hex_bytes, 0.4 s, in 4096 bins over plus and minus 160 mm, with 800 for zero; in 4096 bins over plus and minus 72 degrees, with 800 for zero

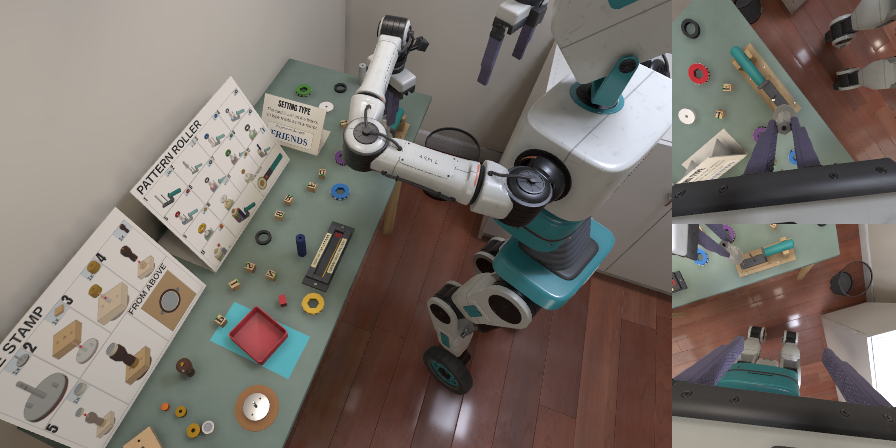R 391 677 898, 0 100 0, 73 0 68, 128. L 139 852 911, 3 100 3, 61 0 -79, 23. Base. Camera 1859, 0 83 55, 100 0 0

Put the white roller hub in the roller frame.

8008008008008008000007F98038A8800800800FFC800800800
